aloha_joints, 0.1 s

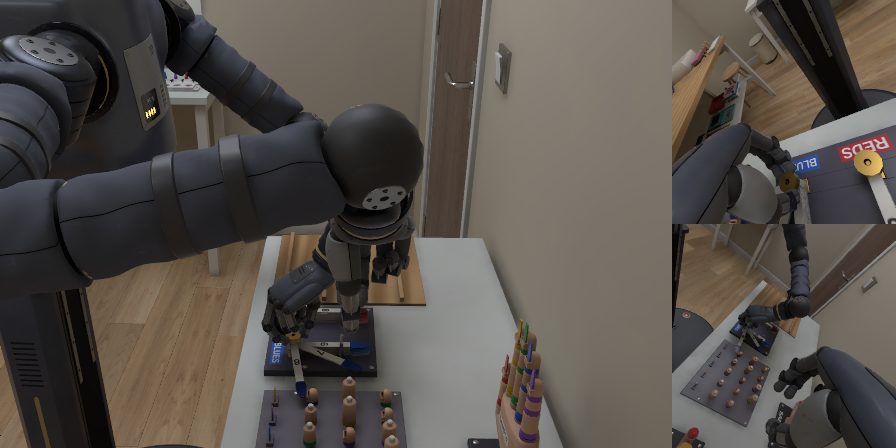R joints 65 79 -53 92 122 -93 -74, 432 -401 333, 0 0 -100, 0 100 0, 30, tips 15 25 124, 24 69 126, 6 70 126, -10 40 66, -22 39 59. L joints 48 9 -80 83 86 -87 -90, 329 -56 48, 1 0 -100, 94 34 1, 17, tips 14 -31 124, 24 -62 125, 6 -64 125, -9 -41 57, -21 -41 52. Torso joints 771. Camera 449 -951 699, -5 89 -45, 100 6 0
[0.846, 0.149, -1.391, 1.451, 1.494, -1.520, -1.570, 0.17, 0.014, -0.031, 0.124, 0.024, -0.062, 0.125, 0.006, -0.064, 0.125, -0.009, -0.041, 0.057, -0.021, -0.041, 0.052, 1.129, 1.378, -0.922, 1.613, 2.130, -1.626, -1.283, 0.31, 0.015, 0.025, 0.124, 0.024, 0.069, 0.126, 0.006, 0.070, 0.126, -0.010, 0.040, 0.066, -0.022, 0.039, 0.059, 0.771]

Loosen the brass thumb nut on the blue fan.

[0.763, 0.277, -1.328, 1.613, 1.390, -1.306, -1.195, 0.02, 0.016, -0.045, 0.120, 0.023, -0.056, 0.123, 0.006, -0.056, 0.122, -0.010, -0.042, 0.056, -0.021, -0.041, 0.051, 1.129, 1.378, -0.923, 1.613, 2.129, -1.626, -1.283, 0.31, 0.015, 0.025, 0.124, 0.024, 0.069, 0.125, 0.006, 0.069, 0.125, -0.010, 0.040, 0.066, -0.021, 0.039, 0.059, 0.771]
